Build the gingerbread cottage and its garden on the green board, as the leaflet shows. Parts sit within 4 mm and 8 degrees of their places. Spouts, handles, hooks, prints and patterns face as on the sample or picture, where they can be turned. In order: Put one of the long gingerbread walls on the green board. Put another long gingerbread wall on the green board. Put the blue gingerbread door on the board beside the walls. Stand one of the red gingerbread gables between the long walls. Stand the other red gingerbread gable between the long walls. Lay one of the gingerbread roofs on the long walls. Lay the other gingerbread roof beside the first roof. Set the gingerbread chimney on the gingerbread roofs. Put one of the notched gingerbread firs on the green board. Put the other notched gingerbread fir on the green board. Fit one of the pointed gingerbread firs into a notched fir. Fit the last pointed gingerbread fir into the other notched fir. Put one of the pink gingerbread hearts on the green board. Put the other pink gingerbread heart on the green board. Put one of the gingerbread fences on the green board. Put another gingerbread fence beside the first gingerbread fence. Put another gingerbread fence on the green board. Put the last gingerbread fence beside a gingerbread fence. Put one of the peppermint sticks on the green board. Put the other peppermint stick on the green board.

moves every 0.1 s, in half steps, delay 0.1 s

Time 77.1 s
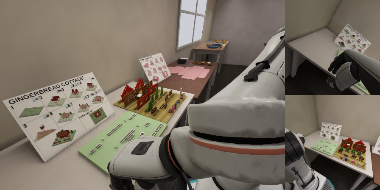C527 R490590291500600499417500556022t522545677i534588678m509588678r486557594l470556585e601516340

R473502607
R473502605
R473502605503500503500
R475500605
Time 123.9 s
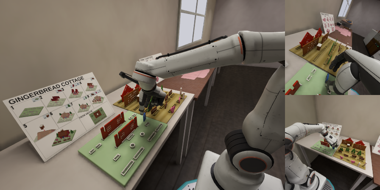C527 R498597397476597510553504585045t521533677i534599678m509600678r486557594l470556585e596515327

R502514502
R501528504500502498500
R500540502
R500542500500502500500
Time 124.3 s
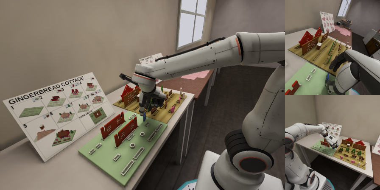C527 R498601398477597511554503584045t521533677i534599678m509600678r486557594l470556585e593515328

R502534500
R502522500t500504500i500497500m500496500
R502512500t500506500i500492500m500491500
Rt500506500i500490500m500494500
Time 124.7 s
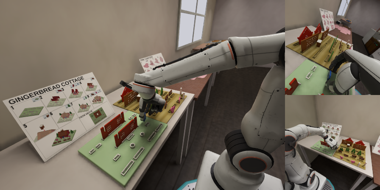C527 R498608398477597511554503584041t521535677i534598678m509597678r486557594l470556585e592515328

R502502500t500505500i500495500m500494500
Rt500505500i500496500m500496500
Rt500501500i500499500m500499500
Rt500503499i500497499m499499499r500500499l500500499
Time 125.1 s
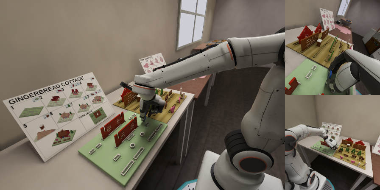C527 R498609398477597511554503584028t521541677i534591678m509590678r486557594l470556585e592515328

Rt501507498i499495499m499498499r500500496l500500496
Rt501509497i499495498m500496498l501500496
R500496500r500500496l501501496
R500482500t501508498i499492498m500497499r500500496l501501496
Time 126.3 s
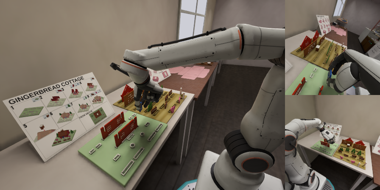C527 R492585387478597513561504579023t521543676i534590678m509585676r486558582l469559574e591515329

R450518409498518500500
R461548426498514500500t502507498r500502498
R471570445498510500500
R486566470498506502500
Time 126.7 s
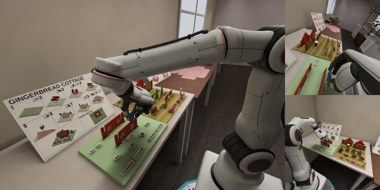C527 R482589368480597517571503570023t521543676i534590678m509585676r486560580l469559573e577515330

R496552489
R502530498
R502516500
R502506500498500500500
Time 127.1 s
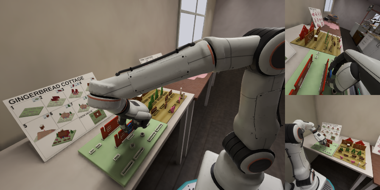C527 R480601364480597517573503568023t521543676i534590678m509585676r486561579l469559572e573516329

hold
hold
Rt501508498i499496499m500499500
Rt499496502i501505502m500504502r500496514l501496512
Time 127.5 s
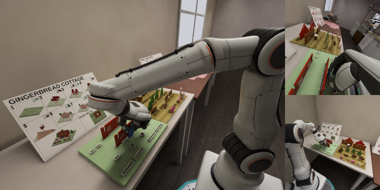C527 R480601364480597516573503568013t523549675i533583676m509585676r486561579l469559572e572516329

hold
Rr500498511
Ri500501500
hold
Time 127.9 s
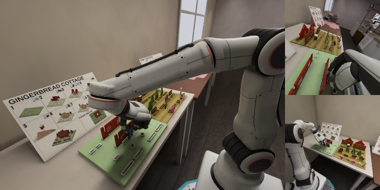C527 R480601364480597516573503568022t522545677i534588678m509588678r486557594l470555584e572516329

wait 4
R502498500
hold
hold
R503500505493500505500t500495500i500505500m500505500
R507502508485500511500t500489500i500511500m500510500
R510502510483500515500m500509500
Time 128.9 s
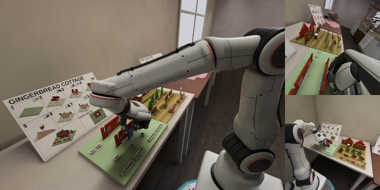C527 R480602364477597511573510568032t521540677i534593678m509594678r486557594l470555584e575516330

R510502510480500516500
R510502510481500514500
R508502510483500511500
R505504505490500506500
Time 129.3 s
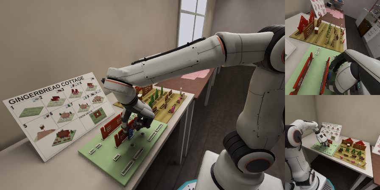C527 R481603366467594498571526565043t521534677i534599678m509599678r486557594l470555584e583515330

R502508500
R499514496
R499518496
R498516498
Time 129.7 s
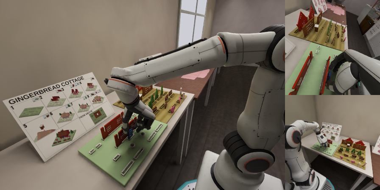C527 R481606365466594496571528565043t521534677i534599678m509599678r486557594l470555584e582515330

R500512498t500505500i500496500m500497500
R500508498t500507500i500494500m500495500
R500504500i500494500m500495500
Rt500505500i500494500m500495500
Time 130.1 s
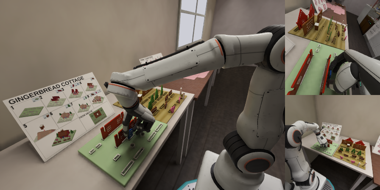C527 R481608365466594497571528565032t522540677i534593678m509594678r486557594l470555584e581515330

R502500500t500504500i500495500m500495500
Rt500502499i500498499m500499499
Rt500505499i499497499m500499499r500501498l500501498
Rt501509497i499496498m500498498r500500496l501501496
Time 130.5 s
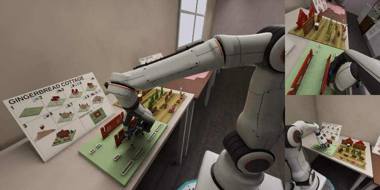C527 R481608365466594497571528565027t521542676i534591678m509591677r486557593l470555584e581515330

Rr500500496
Rt501508498i499494498m500497499r500500496l501501496
R500496500505500497500i499492499m500498500r500500496l501501496
R500494500510500492500t501506499r500501496
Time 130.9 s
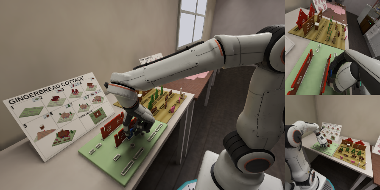C527 R481608365467594498571526565024t521545676i534592678m509587676r486557587l470557579e581515330

R498494498512500490500r500501496l500501497
R498496498514500491500t502508498r500501496l500501497
R500498498514500493500
R500500498512500492500m500499500r499501497l500501497
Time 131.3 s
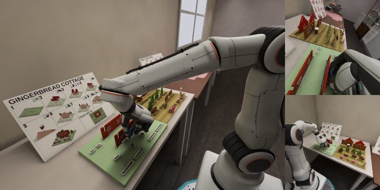C527 R481607365474596508572514568023t521544676i534591679m509587676r486558583l470558575e576515330

R498502498508500493500
R498506498507500495500r499502498
R500508498507500495500
R501506496507500495500
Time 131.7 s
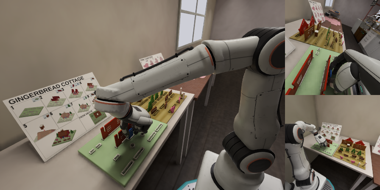C527 R480608364478597513573507568023t521544676i534591679m509586676r486560580l469559573e573516329

R498504498i499492497r500502499l500500499
R500504498502500498500
R502502500
hold
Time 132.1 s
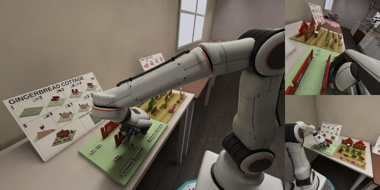C527 R480609364480597516573504568023t522544676i534591678m509586676r486561580l469559572e571516329

hold
R502498500t501504499i499496499
R502496500t500501500i500501500
Rt500499500m500501500
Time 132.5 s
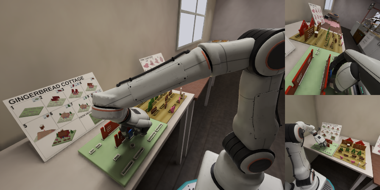C527 R480609364480597516573504568024t522544676i534591678m509586676r486561579l469559572e571516329

Rt500498500i500501500m500502500
Rt500498500i500502500m500503500
Rt500497500i500503500m500504500
Rt500495500i500505500m500508501r500497504l501498505
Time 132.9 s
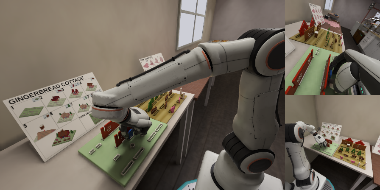C527 R480609364480597516573504568030t521541676i534594678m509589676r486561579l469559572e571516329

Rt500495500m500508501r500496505l500498504
Rm500506501r500497509l501498508
R502496502t500498500r500499507l501499505
R502480502m500501501r500500506
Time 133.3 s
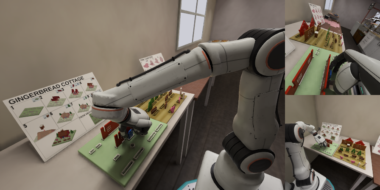C527 R480609364480597516573504568040t521536676i534598678m509597677r486557589l469556580e571516329

R502460500l500500502
R502436502500498500500r500500503l500500502
R500420508500496498500r500500503l500500502
R498412528500488498500l501500502
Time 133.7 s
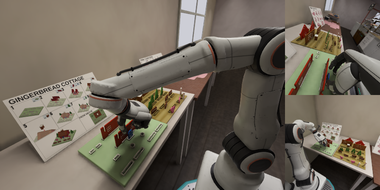C527 R480596364480597516572504570041t521535676i534598678m509598678r486557593l469556582e574516329

R493420550501478496500t500501501i499497500m500497500l501499502
R492440568503470495500t500507501i499495500m500495500
R492464576505466495500t500509500i500495500m500495500
R492484576503464495500t500506500i500495500m500495500
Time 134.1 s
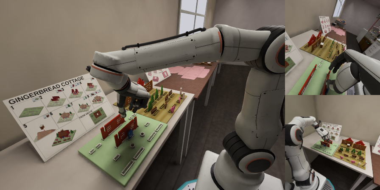C527 R478583377480597513556501583031t521541677i533594678m509593678r486557594l470555584e579515330

R491492578503464495500t500504500i500495500m500495500
R491496578505464497500t500502499i500499499m500499499
R491496578505464497500t501507498i500497499m500497499r500500497l500501498
R492496576505466497500t500501500i500498500m500499500r499500500l500501500
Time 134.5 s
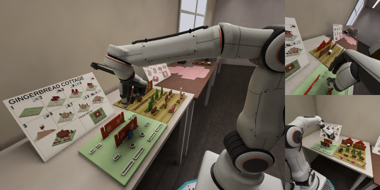C527 R476581394482598509531497595022t522546676i534590677m509589677r486557593l470555584e582515331

R490496576505466497500t500498501r500500501l500500501
R491496578505464497500r500500501
R491496578505464497500
R490496576505464497500
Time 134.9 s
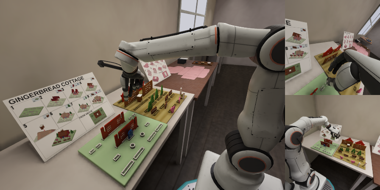C527 R473581411484599506504495600022t522545677i533588678m509588678r486557594l469555585e582515333

R490498576505464497500
R489498578505464497500
R490496576504466499500
R490496576504464499500
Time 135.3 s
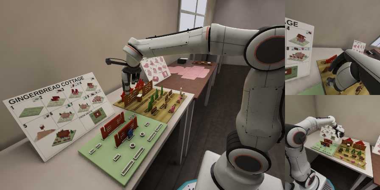C527 R471580427487599504477493597022t522545677i533588678m509588678r486557594l469555585e578515337

R489498578505464497500
R491498580505464497500
R489498578504464499500
R489498578504466499500
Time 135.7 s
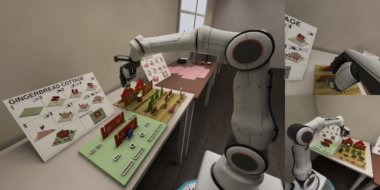C527 R469579444490599503451493587022t522545677i533588678m509588678r486557594l469555585e572518345

R489500578505466497500
R489500578505464497500
R490502576502464498500
R491504570502468498500
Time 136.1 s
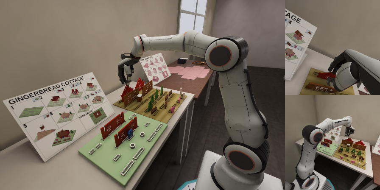C527 R466579460494600503429494571022t522545677i533588678m509588678r486557594l469555585e564524360

R493506562502472498500
R494508546502480500500
R496508530502486500500
R499506514502492500500
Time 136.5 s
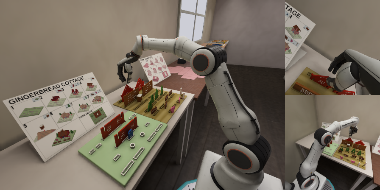C527 R465581471495600503418494558022t522545677i533588678m509588678r486557594l469555585e559531371

R499504506
hold
hold
hold
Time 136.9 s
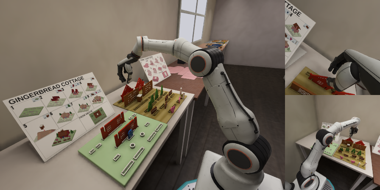C527 R464582472495600503418494557022t522545677i533588678m509588678r486557594l469555585e558531372

hold
hold
hold
R501498496
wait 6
R502518498500498500500
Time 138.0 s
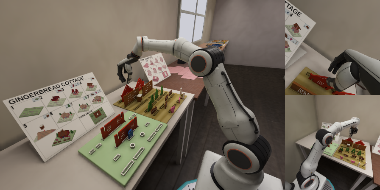C527 R464582471495600503418494557022t522545677i533588678m509588678r486557594l469555585e558531372

R503538497
R503560497
R502566498
R502558498
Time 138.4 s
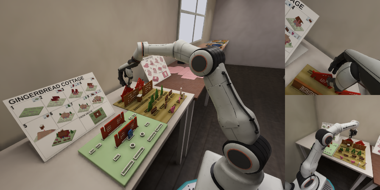C527 R464594471495600503417494556022t522545677i533588678m509588678r486557594l469555585e559531371

R502542498t500504500i500498500m500498500
R502522498t500506500i500496500m500495500
R500510498i500496500
R500502498t500505500i500496500m500495500
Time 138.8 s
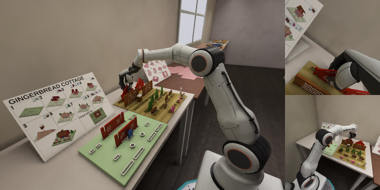C527 R465600471495600503417494556013t522550677i534584678m509584678r486557594l469555585e559531371

Rt500505500i500496500m500495500
R502500498t500505500i500495500m500495500
Rt499505500i500495500m500495500
Rt499500500i500495500m501500500
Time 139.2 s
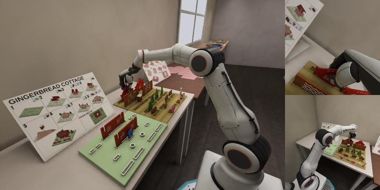C527 R465601471495600503417494556004t522554677i534579678m509579678r486557594l469555585e559531371

Rt500503498i500499499m500499499
R500496498t501509497i499498499m500497498r500500498l501501498
R500480498t501515495i499496498m499494497r500500496l501501496
R500460498t501515495i499494498r500500496
